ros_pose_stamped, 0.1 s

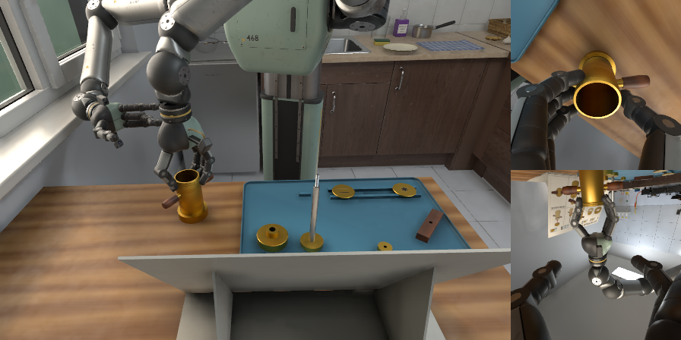R 479 -250 166, 34 94 0, -94 34 0, 86, tips 0 -53 145, 23 102 129, 0 51 146, -23 102 129. L 546 -65 104, -2 -1 -100, 88 -48 -1, 49, tips 0 35 144, 23 -21 146, 0 -31 147, -23 -22 146. Base. Camera 1038 292 505, -78 -31 -55, -35 94 -3
right_pose: {position: {x: 0.4791, y: -0.2498, z: 0.1660}, orientation: {x: -0.407, y: 0.580, z: 0.405, w: 0.578}}
right_gripper: {position: 0.0864}
right_thumb: {thumb_x: 0.0000, thumb_y: -0.0526, thumb_z: 0.1447}
right_index: {index_x: 0.0230, index_y: 0.1023, index_z: 0.1294}
right_middle: {middle_x: 0.0000, middle_y: 0.0515, middle_z: 0.1464}
right_ring: {ring_x: -0.0230, ring_y: 0.1023, ring_z: 0.1294}
left_pose: {position: {x: 0.5461, y: -0.0646, z: 0.1038}, orientation: {x: 0.859, y: 0.512, z: -0.009, w: 0.001}}
left_gripper: {position: 0.0488}
left_thumb: {thumb_x: 0.0000, thumb_y: 0.0355, thumb_z: 0.1444}
left_index: {index_x: 0.0230, index_y: -0.0215, index_z: 0.1464}
left_middle: {middle_x: 0.0000, middle_y: -0.0310, middle_z: 0.1465}
left_ring: {ring_x: -0.0230, ring_y: -0.0217, ring_z: 0.1463}
base: {forward: 0.0000, left: 0.0000, turn_left: 0.000}

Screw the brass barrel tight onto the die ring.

right_pose: {position: {x: 0.4786, y: -0.2499, z: 0.1657}, orientation: {x: -0.407, y: 0.580, z: 0.405, w: 0.578}}
right_thumb: {thumb_x: 0.0000, thumb_y: -0.0532, thumb_z: 0.1447}
left_pose: {position: {x: 0.5452, y: -0.0650, z: 0.1019}, orientation: {x: 0.957, y: 0.289, z: -0.008, w: 0.002}}
left_gripper: {position: 0.0343}
left_thumb: {thumb_x: 0.0000, thumb_y: 0.0074, thumb_z: 0.1358}
left_index: {index_x: 0.0230, index_y: -0.0061, index_z: 0.1415}
left_middle: {middle_x: 0.0000, middle_y: -0.0143, middle_z: 0.1427}
left_ring: {ring_x: -0.0230, ring_y: -0.0064, ring_z: 0.1414}
base: {forward: 0.0000, left: -0.0001, turn_left: 0.000}
